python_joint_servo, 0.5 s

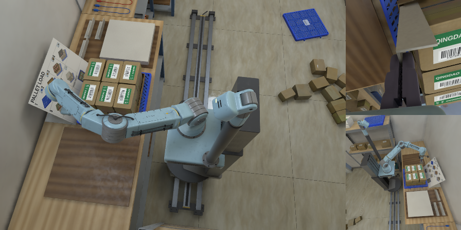R joints -36 63 -74 75 26 94 119, 667 12 243, 0 -13 -99, 0 -99 13, 2. Torso joints 592. Base. Camera 109 496 1391, 4 -39 -92, -99 -12 0
arm.servo_j([-0.631, 1.107, -1.291, 1.315, 0.446, 1.645, 2.079])
arm.gripper.move(0.002)
torso.move(0.592)
base.move(0.000, 0.000, 0.000)

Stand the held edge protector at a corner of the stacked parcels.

arm.servo_j([-0.636, 1.122, -1.285, 1.349, 0.479, 1.607, 2.074])
arm.gripper.move(0.000)
